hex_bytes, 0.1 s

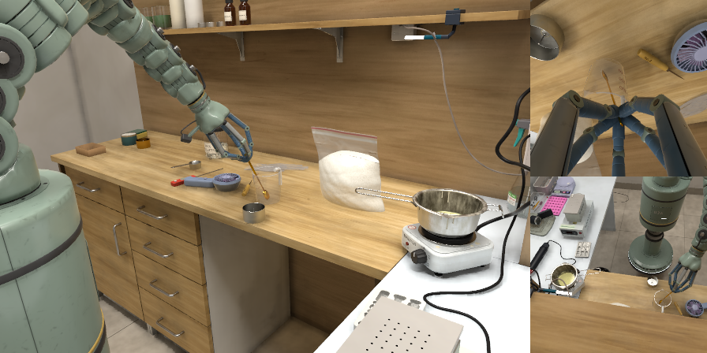R -71 350 1124, 52 82 24, 36 -46 81, 2, tips 0 -6 190, 5 -2 191, 4 6 192, -5 7 190, -4 -1 190. Camera 485, -2 34 94, 100 5 0

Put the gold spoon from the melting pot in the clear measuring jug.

800800800800800800FFF8007BF81B8747D98288418748347BF85B8287997D9827
